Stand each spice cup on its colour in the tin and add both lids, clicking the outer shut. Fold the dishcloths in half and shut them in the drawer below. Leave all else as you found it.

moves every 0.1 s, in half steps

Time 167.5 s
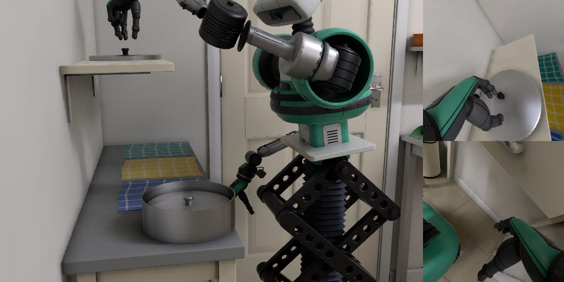C512 R520653632516598506407517468096t515488623i521606624m504606625r487607622l472604602e607562653 L439489582500600500569500427045t515483624i524423625m506423625r490460566l479461560e507486517

L479522528e503490524
L486520520e502496514
L489516512e501496507
L495510504500500500500e499502502
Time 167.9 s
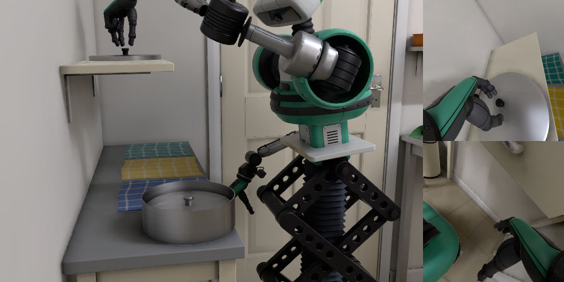C512 R520653632516598506407517468096t515488623i521606624m504606625r487607622l472604602e608562653 L435494588500600500569500427045t515483624i524423625m506423625r490460566l479461560e507484521

L499502502
hold
hold
Lt500497500i500503500m500502500
L500502500t500495500i500505500m500504500
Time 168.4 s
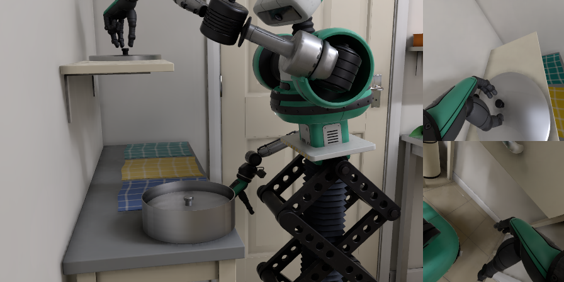C512 R520653632516598506407517468096t515488623i521606624m504606625r487607622l472604602e607562653 L435495588500600500569500427044t515483624i524424625m506424625r490460566l479461560e507485521

L501508503m500504500
L501512503t500496500i500501500m500501500e502496492
L501512503t501490498i500504499m500504499r500500498l500500498
L501510503t500499500i500501500m500501500r500499500l501500500
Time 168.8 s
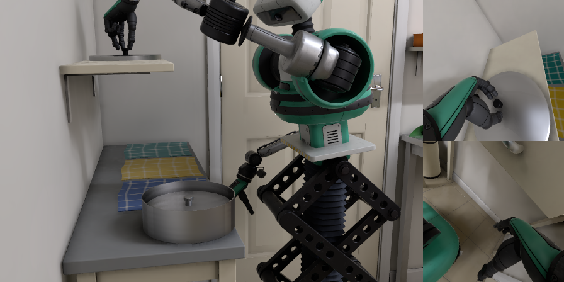C512 R520653631516598506407517468096t515488623i521606624m504606625r487607622l472604602e607562653 L435496589500600500569500427035t515478624i524428625m506427625r490460566l479461560e507484520

L501508503t500495499i500504499m500504499r500500499l500500499
L500508500t499505501i500499501m500499501r500500501l500500501e501498494
L500508500e501498494
L500508500e501500494
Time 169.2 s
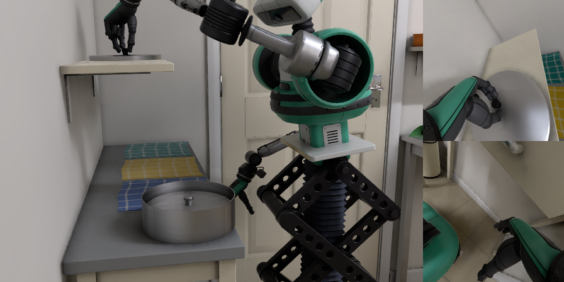C512 R520652632516598506407517468096t515488623i521606624m504606625r487607622l472604602e607562653 L435499589500600500569500427032t515476624i524429626m506429625r490460566l478461559e507485519

L502508501i500499500
L500506500
L500506500
L500506500
